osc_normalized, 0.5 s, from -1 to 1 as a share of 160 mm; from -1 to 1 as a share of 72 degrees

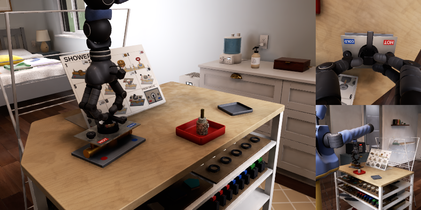R 787 109 111, 0 0 -100, 10 99 0, 23, tips 0 -25 158, 15 22 160, -15 21 160. Camera 233 694 420, 50 -80 -33, -85 -52 -4

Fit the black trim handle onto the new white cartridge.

[-0.254, 0.015, 0.561, -0.001, -0.001, 0.016, 0.02, 0.000, -0.143, 0.114, 0.000, 0.152, 0.113, 0.000, 0.159, 0.113]
